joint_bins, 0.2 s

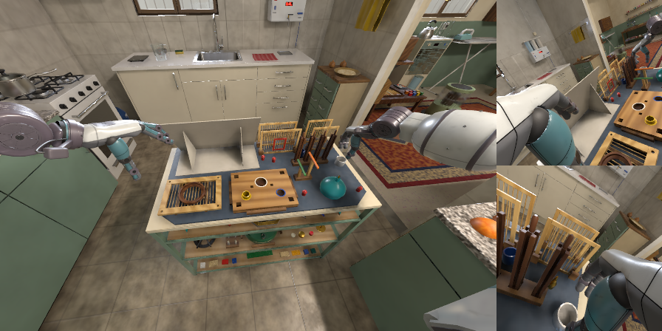R joints 81 83 -69 97 60 -47 43, 695 -625 103, -1 1 -100, 96 -29 -1, 56, tips 21 20 153, 30 96 155, 6 97 155. L joints 115 72 -90 122 90 -36 10, 647 180 279, 8 -29 -95, -72 65 -25, 119, tips 21 14 152, 30 -130 154, 6 -130 154. Torso joints 451. Base. Head -14 46. Camera 210 -20 629, 68 -16 -72, -24 -97 0

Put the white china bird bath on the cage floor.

126 126 127 125 126 131 129 119 128 128 128 128 128 128 128 128 128 128 128 128 128 128 128 128 255 128 128 128 128 128 128 128 128 128 128 128 128 128 128 128
